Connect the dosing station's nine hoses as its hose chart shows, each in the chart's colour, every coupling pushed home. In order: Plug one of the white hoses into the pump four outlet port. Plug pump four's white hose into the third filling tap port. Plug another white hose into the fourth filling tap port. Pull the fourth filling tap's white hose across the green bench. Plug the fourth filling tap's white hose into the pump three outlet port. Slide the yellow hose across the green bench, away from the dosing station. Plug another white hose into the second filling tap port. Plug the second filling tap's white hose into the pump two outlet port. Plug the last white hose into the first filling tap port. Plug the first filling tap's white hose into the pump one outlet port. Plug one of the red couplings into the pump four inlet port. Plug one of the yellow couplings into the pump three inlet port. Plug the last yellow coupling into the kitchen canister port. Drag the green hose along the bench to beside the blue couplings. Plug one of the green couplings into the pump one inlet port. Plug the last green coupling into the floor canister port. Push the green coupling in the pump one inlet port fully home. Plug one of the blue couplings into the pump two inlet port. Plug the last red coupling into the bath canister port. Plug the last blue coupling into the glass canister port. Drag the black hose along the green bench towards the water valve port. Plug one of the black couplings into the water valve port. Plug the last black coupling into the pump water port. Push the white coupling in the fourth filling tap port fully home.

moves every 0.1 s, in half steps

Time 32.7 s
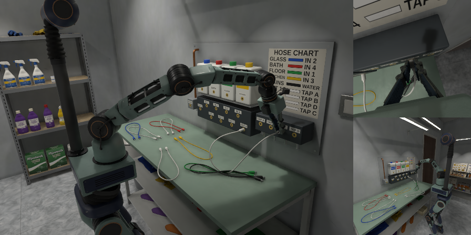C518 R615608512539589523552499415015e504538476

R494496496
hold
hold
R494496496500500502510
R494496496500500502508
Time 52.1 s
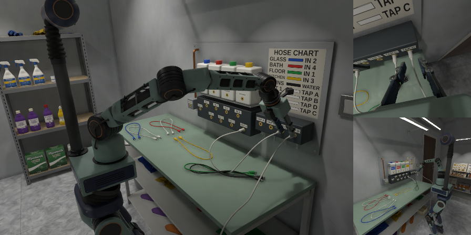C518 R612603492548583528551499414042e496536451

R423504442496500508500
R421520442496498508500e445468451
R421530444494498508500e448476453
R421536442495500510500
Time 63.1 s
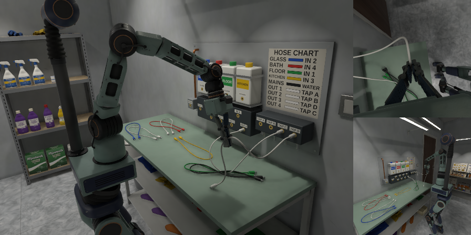C518 R547604469518595475420499440004e459500462

R524584463500500498500e548536462
R519592473e549536474
R515596483e551538479
R511598489
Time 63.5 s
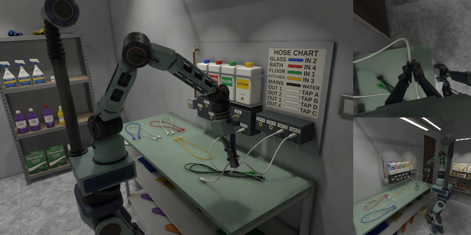C518 R552624463518595475420499440004e471508455

R508596492
R504592496
R500584500e542540494
R498574500
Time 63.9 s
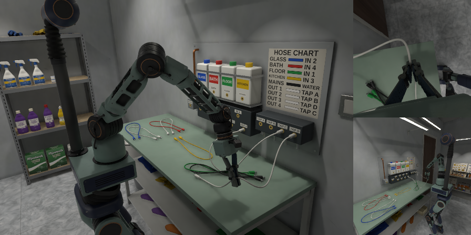C518 R553644462518595475420499440004e482517453

R500562500
R500550500
R500538502500502500500
R500520500
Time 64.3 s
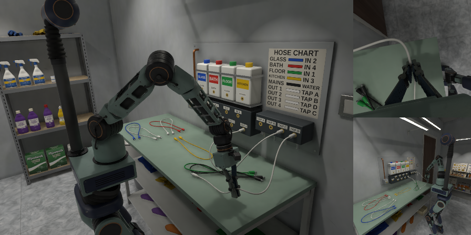C518 R553656462518595475420499440004e488523454

R500506500
hold
hold
R500498500500500500532
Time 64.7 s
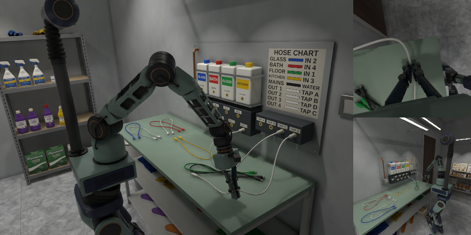C518 R553657462518595475420499440004e488524454

hold
R500500500
hold
hold
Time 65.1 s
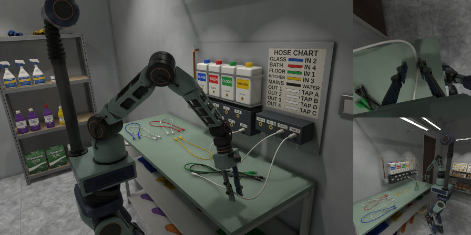C518 R553656462518595475420500440036e488524454

hold
R498496502
R494476506
R491454510e474472497
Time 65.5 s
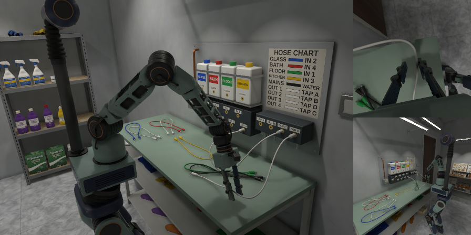C518 R552654462518595475420500440036e487522455

R487438517
R487432519
R489440517
R491456512
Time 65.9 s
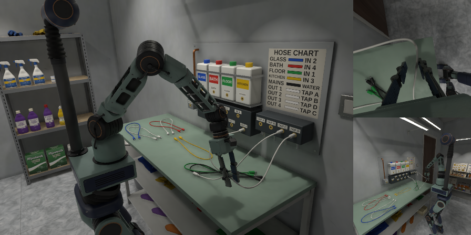C518 R550641466519595475420500440036e479514456

R496476506
hold
R500500500
hold
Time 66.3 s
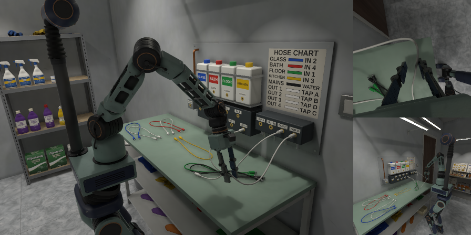C518 R549637467518595475420500440036e477512457

R500496500
R500480500
R500462500e478486495
R500446500
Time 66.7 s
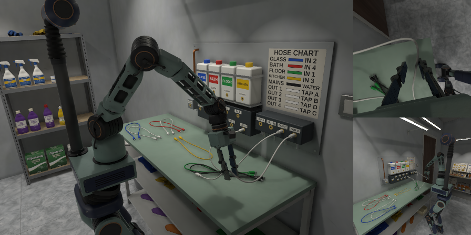C518 R549633467518595475420500440036e475510457

R498440502500500500487
R489454523
R480474541500498500500
R482492541500490500500
